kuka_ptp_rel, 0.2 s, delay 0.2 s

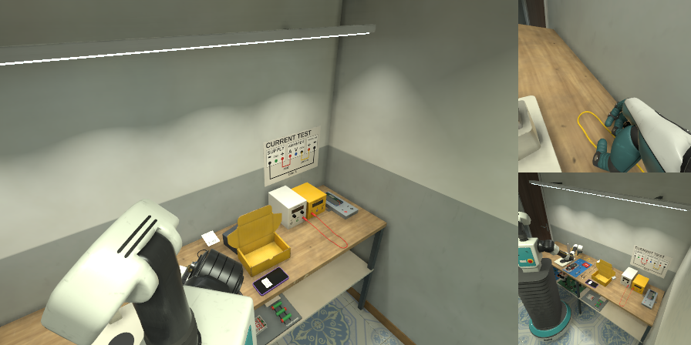R joints 28 26 61 39 -54 -1, 574 -419 44, 6 27 -96, 98 -20 0, 12, tips 18 28 107, 17 67 108, 6 43 74, -10 40 66, -21 39 60. Torso joints 426. Base. Camera -183 163 999, 21 -84 -50, -97 -22 -4

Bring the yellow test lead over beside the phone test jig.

PTP_REL {A1 0.82, A2 -1.99, A3 -3.85, A4 -0.83, A5 2.95, A6 -1.61}
